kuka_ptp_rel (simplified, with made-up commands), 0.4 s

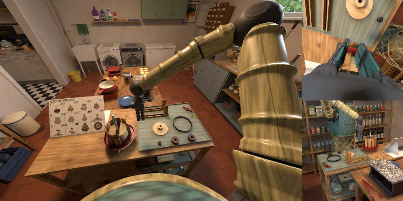R joints 128 21 48 119 -66 -53 -14, 600 -4 212, 0 0 -100, -100 -1 0, 27. Torso joints 663. Base. Head -8 40. Camera 134 -12 741, 76 -11 -64, -14 -99 0

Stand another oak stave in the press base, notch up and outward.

PTP_REL {A1 -1.14, A2 8.34, A3 -4.04, A4 -5.03, A5 -1.01, A6 -3.04, A7 -12.05}
